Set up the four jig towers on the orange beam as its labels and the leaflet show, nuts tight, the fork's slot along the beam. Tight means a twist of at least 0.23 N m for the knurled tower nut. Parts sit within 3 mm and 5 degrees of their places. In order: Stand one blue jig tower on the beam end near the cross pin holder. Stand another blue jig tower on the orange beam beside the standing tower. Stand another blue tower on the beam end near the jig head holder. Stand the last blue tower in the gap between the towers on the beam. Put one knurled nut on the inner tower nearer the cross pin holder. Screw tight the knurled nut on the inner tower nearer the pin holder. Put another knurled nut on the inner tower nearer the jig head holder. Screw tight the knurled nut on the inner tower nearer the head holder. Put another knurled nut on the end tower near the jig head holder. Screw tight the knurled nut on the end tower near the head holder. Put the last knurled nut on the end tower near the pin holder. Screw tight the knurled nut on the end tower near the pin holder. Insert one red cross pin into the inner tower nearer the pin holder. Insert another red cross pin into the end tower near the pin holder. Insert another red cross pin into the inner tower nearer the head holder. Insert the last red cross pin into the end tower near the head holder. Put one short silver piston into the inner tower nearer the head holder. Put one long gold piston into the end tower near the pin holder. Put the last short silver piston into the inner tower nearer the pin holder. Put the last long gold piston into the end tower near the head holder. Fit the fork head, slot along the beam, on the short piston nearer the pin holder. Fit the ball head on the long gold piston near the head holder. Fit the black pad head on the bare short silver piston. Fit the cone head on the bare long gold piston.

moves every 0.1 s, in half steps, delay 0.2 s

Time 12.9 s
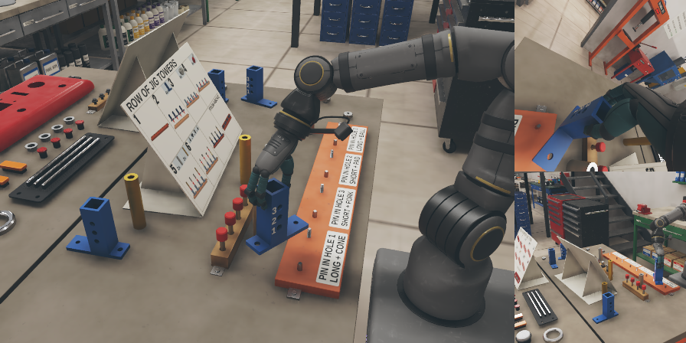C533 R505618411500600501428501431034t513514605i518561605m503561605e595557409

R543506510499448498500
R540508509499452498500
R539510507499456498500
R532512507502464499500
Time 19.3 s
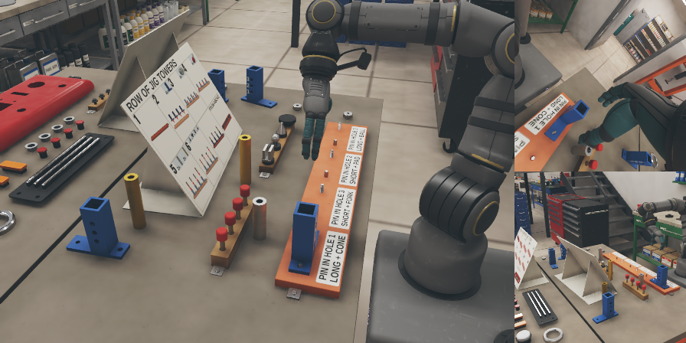C533 R522600427500600502473502404066t513500605i518579605m503579605e600558426

hold
hold
R462508499496516498500
R426516500492530495500
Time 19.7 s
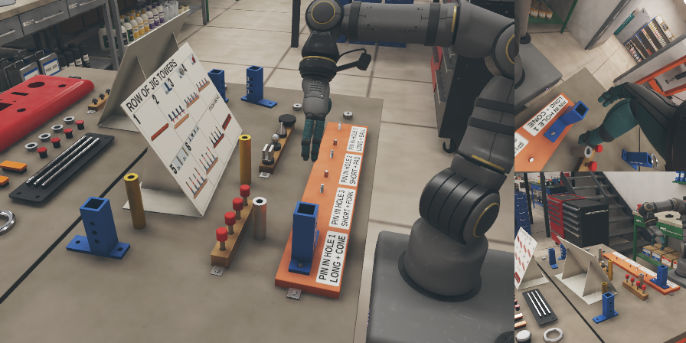C533 R522600427500600502473502404066t513500605i518579605m503579605e600558426

R395524499489542493500
R386528500486546492500
R398524500487542494500
R409518500491538496500e363496379
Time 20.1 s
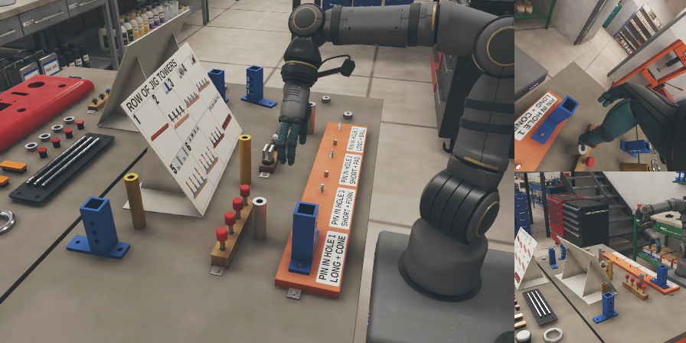C533 R509604427504600495455498411066t513500605i518579605m503579605e587554421

R417514501495534499500e373512392
R409518503492538498500e382528423
R398526505488542495500e393536452
R391530504487546494500e401540470
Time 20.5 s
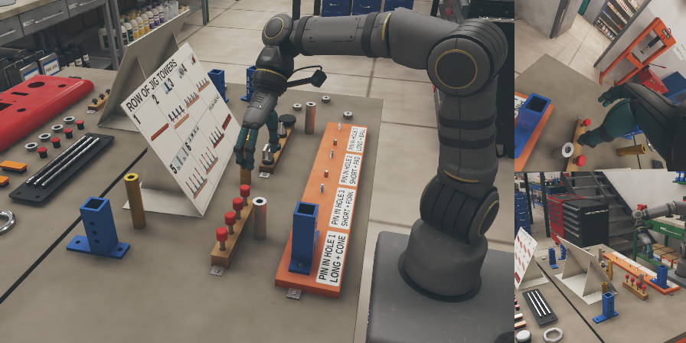C533 R495606426505599489437495422066t513500605i518579605m503579605e565555403

R387530502487546494500e413542482
R387528502487548494500e422544490
R386528500487548494500e430544495
R386526500487548494500e435546497
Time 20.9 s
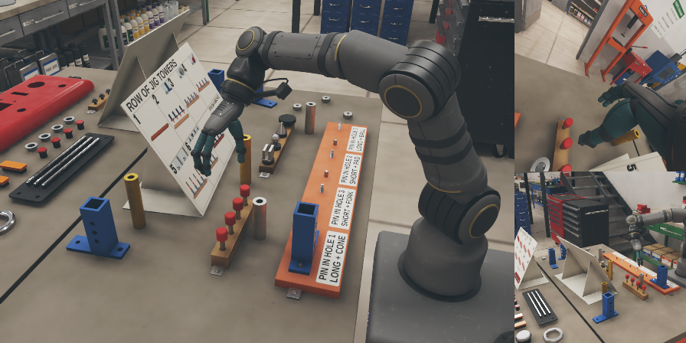C533 R477611427505598481419493441066t513500605i518579605m503579605e549562399

R386526500487548494500e439548499
R386526500486548496500e443550501
R386526500486550496500
R386526500488550495500
